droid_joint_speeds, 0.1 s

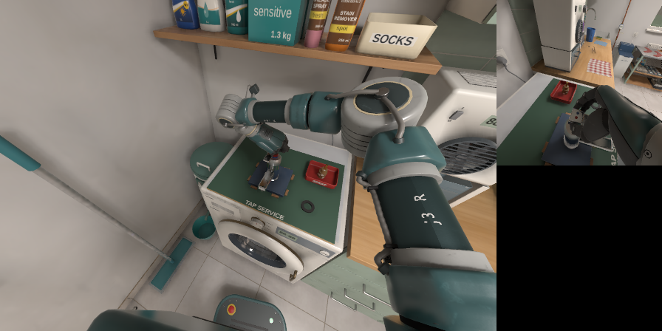R joints 103 -2 -113 73 -97 110 5, 596 9 200, 46 -15 -87, -29 -96 1, 23, tips 15 29 124, 24 66 125, 6 66 125, -10 42 56, -22 42 51. Torso joints 743. Base. Head 12 48. Camera 132 15 602, 65 13 -75, 20 -98 0

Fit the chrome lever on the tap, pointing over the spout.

[-0.17, 0.06, 0.23, -0.01, -0.25, 0.17, -0.02, 0.91, 0.000, 0.000, 0.000, 0.000, 0.000, 0.000, 0.000, 0.000, 0.000, 0.000, 0.000, 0.000, 0.000, 0.000, 0.000, -0.007, 0.000, 0.000, 0.00, 0.00, 0.00]
